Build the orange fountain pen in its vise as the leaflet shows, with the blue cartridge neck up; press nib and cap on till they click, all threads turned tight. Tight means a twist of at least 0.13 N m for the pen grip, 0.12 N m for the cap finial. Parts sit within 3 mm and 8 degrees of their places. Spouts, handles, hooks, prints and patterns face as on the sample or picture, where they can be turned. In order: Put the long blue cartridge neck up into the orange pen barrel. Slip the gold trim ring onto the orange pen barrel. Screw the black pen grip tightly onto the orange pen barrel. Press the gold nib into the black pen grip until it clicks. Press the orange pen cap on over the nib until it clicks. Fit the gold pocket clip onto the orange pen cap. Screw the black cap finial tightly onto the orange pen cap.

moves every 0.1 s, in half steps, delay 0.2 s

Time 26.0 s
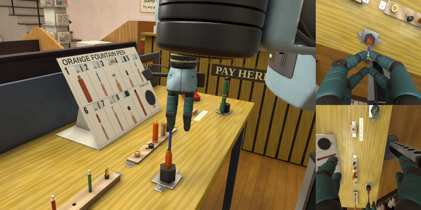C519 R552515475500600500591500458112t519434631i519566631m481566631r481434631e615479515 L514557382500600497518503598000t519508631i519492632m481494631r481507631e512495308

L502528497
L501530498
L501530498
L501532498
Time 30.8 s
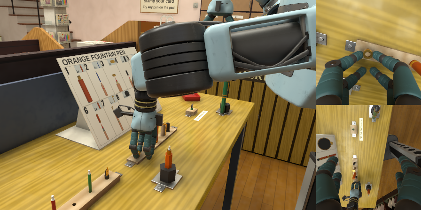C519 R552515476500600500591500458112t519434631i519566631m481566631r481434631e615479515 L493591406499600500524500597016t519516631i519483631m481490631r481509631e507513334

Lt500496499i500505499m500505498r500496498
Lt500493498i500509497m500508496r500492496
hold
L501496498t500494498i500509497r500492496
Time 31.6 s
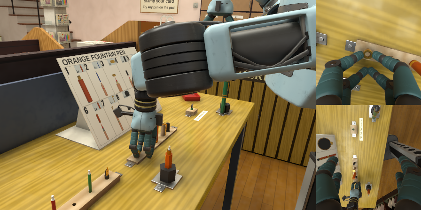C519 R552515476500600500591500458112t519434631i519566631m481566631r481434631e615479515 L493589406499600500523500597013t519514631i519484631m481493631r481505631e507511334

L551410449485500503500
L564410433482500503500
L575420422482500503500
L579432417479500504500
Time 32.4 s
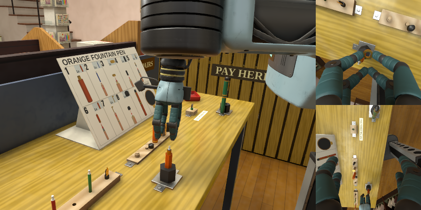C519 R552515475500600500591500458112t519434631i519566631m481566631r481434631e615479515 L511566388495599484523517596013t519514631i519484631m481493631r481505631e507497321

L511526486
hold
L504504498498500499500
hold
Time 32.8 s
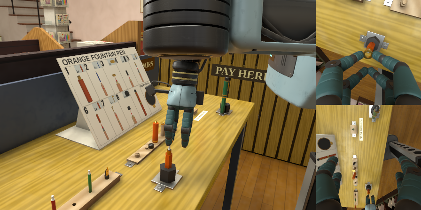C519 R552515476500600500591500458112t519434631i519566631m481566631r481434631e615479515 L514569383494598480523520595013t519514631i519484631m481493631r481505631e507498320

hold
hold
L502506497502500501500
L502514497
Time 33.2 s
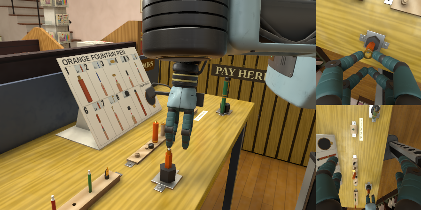C519 R552515476500600500591500458112t519434631i519566631m481566631r481434631e615479515 L515569383495598480523521595013t519514631i519484631m481493631r481505631e507498320

L502518497502500504500
L501518498502500504500
L501516498
L502512497
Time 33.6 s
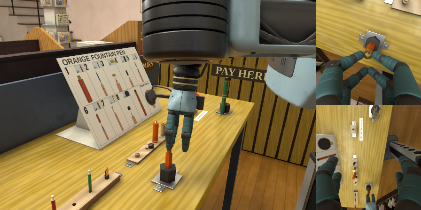C519 R552515476500600500591500458112t519434631i519566631m481566631r481434631e615479515 L515571383494598480523521595013t519514631i519484631m481493631r481505631e507499320

L501508496502500501500
L501504493503500500500
L501502493511500499500
L501502493521500496500
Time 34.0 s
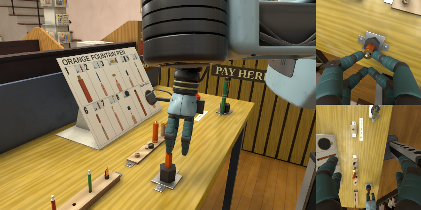C519 R552515476500600500591500458112t519434631i519566631m481566631r481434631e615479515 L515573383493598481523520595013t519514631i519484631m481493631r481505631e507500320

L501502493531500494500
L501502493533500493500
L501500493525500494500
L501500496515500497500
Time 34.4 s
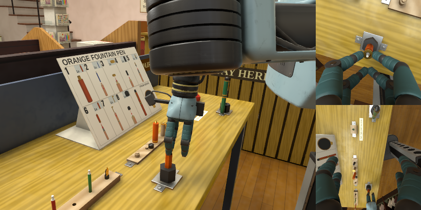C519 R552515476500600500591500458112t519434631i519566631m481566631r481434631e615479515 L515574382496600495523506597013t519514631i519484631m481493631r481505631e510501311

hold
hold
hold
hold
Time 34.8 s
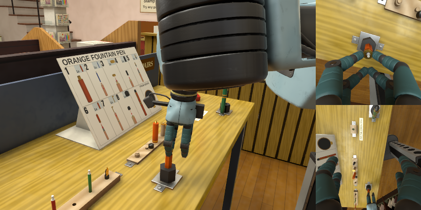C519 R552515475500600500591500458112t519434631i519566631m481566631r481434631e615479515 L515574382497600502523499597013t519514631i519484631m481493631r481505631e512502307

hold
hold
L502500497
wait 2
L501504498
L501508498
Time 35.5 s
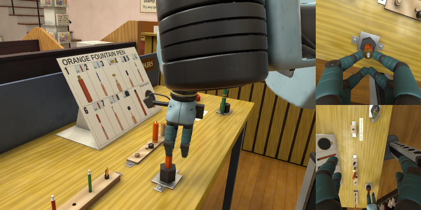C519 R552515475500600500591500458112t519434631i519566631m481566631r481434631e615479515 L515574382497600502523499597013t519514631i519484631m481493631r481505631e512502307

L501510498
L501510498
hold
hold
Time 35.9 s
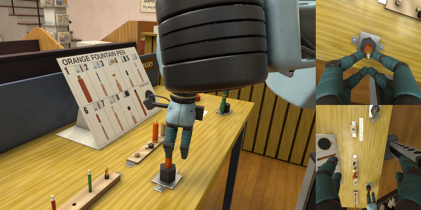C519 R552515475500600500591500458112t519434631i519566631m481566631r481434631e615479515 L515575382497600501523499597013t519514631i519484631m481493631r481505631e512503307

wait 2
Lt500497499i500504498m500504498r500496498
L501498498t500501500i500499500m500501500r500501500
L501496498t500502500i500498500m500498500r500502500
L501492498t500504500i500496500m500496500r500504500
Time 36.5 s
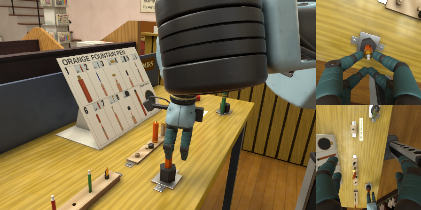C519 R552515475500600500591500458112t519434631i519566631m481566631r481434631e615479515 L515576382497600502523499597014t519514631i519484631m481493631r481506631e512503307

L502476497t500508500i500492500m500487500r500513500
L503458500t500506500i500494500
L504452511500496500500t500503500i500499500
L503456528500492497500i500502500r500505500e489476530
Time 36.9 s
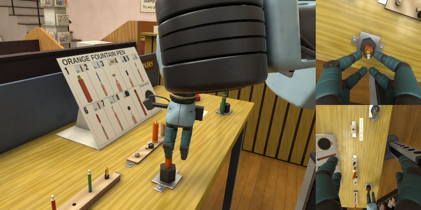C519 R552515475500600500591500458112t519434631i519566631m481566631r481434631e615479515 L515574382497600502523499597025t519520631i519479631m481486631r481513631e512502306

L502470561500482497500t500499500
L503482592500476497500
L505494619502470497500r500501500
L506504633502466497500
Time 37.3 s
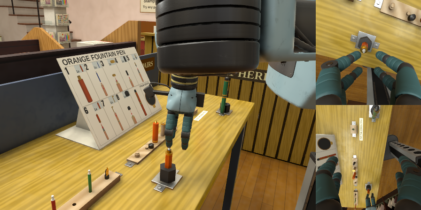C519 R552515475500600500591500458112t519434631i519566631m481566631r481434631e615479515 L515567386498600501519499598026t519521631i519479631m481480631r481520631e510499310

L507510639504464498500
L507514641504462498500
L508520640504462498500
L507524639504464498500
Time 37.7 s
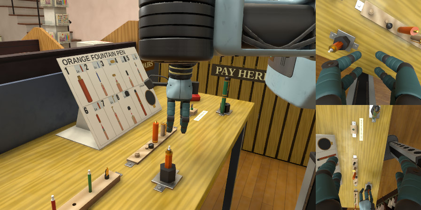C519 R552515476500600500591500458112t519434631i519566631m481566631r481434631e615479515 L515568410500600501498499600025t519521631i519479631m481480631r481521631e506502337

L505530637506464499500
L504534636506464499500
L504540629506464499500
L504546616506466499500
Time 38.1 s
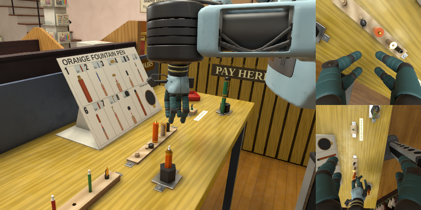C519 R552515476500600500591500458112t519434631i519566631m481566631r481434631e615479515 L516572433501600502478498597025t519521631i519479631m481480631r481521631e510506359

L502550587506472502500
L502548555506480502500
L500536526
hold
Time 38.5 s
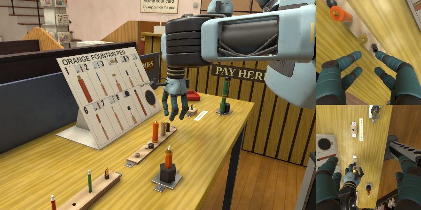C519 R552515476500600500591500458112t519434631i519566631m481566631r481434631e615479515 L517579451502600504460497592025t519521631i519479631m481480631r481521631e518511374

L500506500502498501500
hold
hold
hold
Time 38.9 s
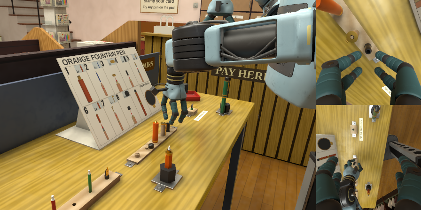C519 R552515475500600500591500458112t519434631i519566631m481566631r481434631e615479515 L516583454501600505457496590025t519521631i519479631m481480631r481521631e520513376

hold
L500508497
L500516497
L501524498
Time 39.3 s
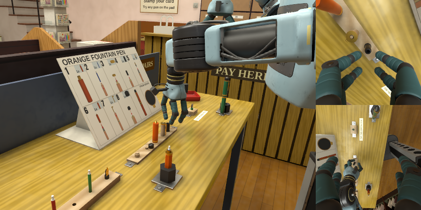C519 R552515476500600500591500458112t519434631i519566631m481566631r481434631e615479515 L516583454501600505457496590025t519521631i519479631m481480631r481521631e520513376

L502524497
L502518497
L502512497
hold
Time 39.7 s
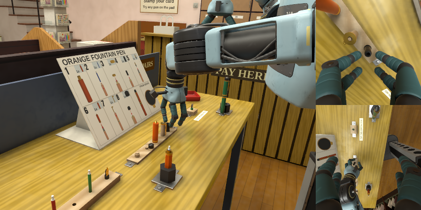C519 R552515476500600500591500458112t519434631i519566631m481566631r481434631e615479515 L516587454501600505457496590025t519521631i519479631m481480631r481521631e520515376

hold
hold
hold
Lt500495500i500504500m500505500r500494500
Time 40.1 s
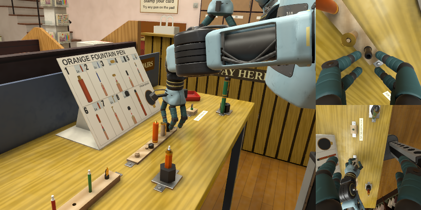C519 R552515476500600500591500458112t519434631i519566631m481566631r481434631e615479515 L516588454501600505457495590025t519521631i519479631m481480631r481521631e521515376

hold
Lt500495500i500504500m500505500
Lt500495500i500504500m500505500r500494500
Lt500495500i500504500m500505500r500494500
Lt500495500i500504500m500505500r500494500
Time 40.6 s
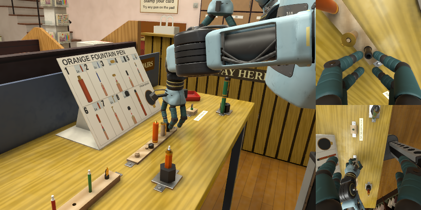C519 R552515476500600500591500458112t519434631i519566631m481566631r481434631e615479515 L516588454501600505457495590016t519516631i519483631m481484631r481515631e521515376

Lt500499500i500499500m500505500r500494500
Lt500501500m500505500r500494500
Lm500505500r500494500
Li500501500m500505500
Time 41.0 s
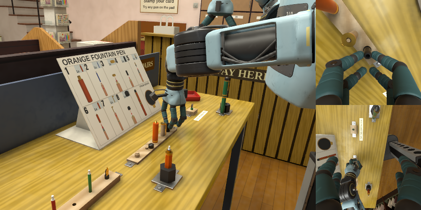C519 R552515476500600500591500458112t519434631i519566631m481566631r481434631e615479515 L516588454501600505457496590013t519513631i519484631m481490631r481508631e521515376

Lt500496499i500505499m500503498r500496498
Lt500492497i500510497m500508496r500492495
hold
Lt500494498r500492496
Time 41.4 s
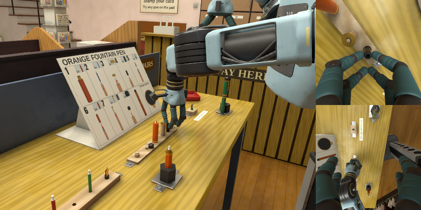C519 R552515476500600500591500458112t519434631i519566631m481566631r481434631e615479515 L516588454501600505457496590010t519512631i519485631m481493631r481505631e521515376

hold
hold
Lt500498499i500504498m500504498r500496498
Lt500500499i500499500m500499500r500500499
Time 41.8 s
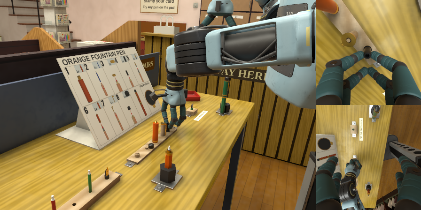C519 R552515476500600500591500458112t519434631i519566631m481566631r481434631e615479515 L516588454501600505457496590009t519511631i519485631m481493631r481505631e521515376

Lt500502500i500498500m500498500r500502500
Lt500504500i500496500m500496500r500504500
Lt500508500i500493500m500490500r500512500
Lt500506500i500494500
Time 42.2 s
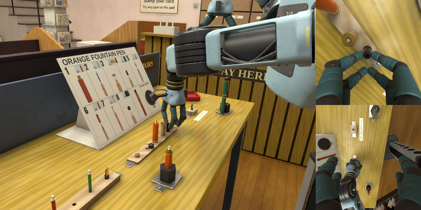C519 R552515476500600500591500458112t519434631i519566631m481566631r481434631e615479515 L516588454501600505457496590014t519513631i519483631m481491631r481507631e521515376

Li500499500
Li500503500
hold
Li500502500
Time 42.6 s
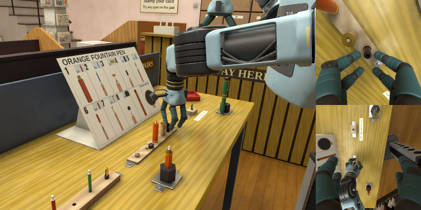C519 R552515476500600500591500458112t519434631i519566631m481566631r481434631e615479515 L516588454501600505457496590023t519519631i519479631m481482631r481518631e521515376

L501498498500492500500
L500498500497478500500
L499498502494470501500
L500500500494476501500
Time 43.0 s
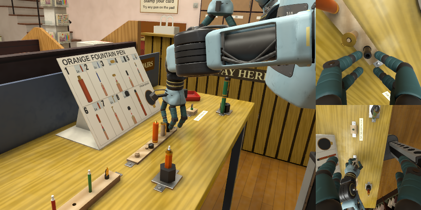C519 R552515476500600500591500458112t519434631i519566631m481566631r481434631e615479515 L516588454501600505453496588021t519519631i519481631m481482631r481518631e521515376

hold
hold
hold
hold
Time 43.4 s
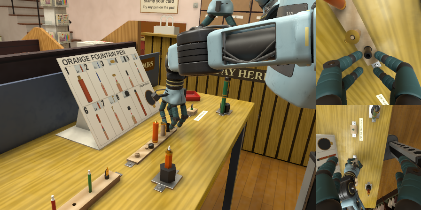C519 R552515476500600500591500458112t519434631i519566631m481566631r481434631e615479515 L516588454500600503444498583021t519519631i519481631m481482631r481518631e522515378

L500496497503486500500
L497496498504476498500
L497496498504476498500
L497498498
hold
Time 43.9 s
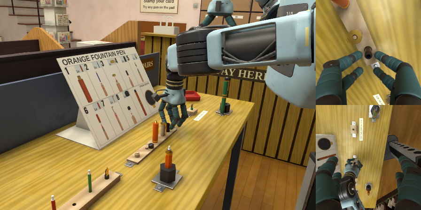C519 R552515476500600500591500458112t519434631i519566631m481566631r481434631e615479515 L516588454500600504438497578021t519519631i519481631m481482631r481518631e522515378

hold
hold
hold
hold
L504498498
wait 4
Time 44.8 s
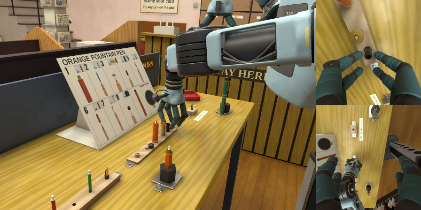C519 R552515476500600500591500458112t519434631i519566631m481566631r481434631e615479515 L515588454501600505435497576021t519519631i519481631m481482631r481518631e521515377

hold
Lt500496500i500505500m500505500r500496500
hold
Li500505500
Lt500496500i500505500m500505500r500496500
Lt500496500i500505500m500505500
Lt500501500i500501500r500496500
